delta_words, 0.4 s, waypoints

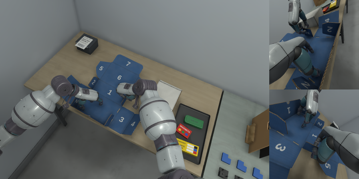R 20 926 544, 8 99 15, -86 0 51, 0, tips 25 46 132, 28 65 135, 9 54 89. L -178 965 500, 1 100 0, -96 1 -28, 56, tips 22 -5 153, 22 -108 154, 8 -54 91. Base. Camera 987, 7 84 54, 100 -8 0

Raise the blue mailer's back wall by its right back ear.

R left 17 near 32 tipaway 7 tipright 3t502516490i504482487m500500493 L left 2 down 19 away 1 tipaway 0 close 14t500496501i499500500m500500500 B500500500
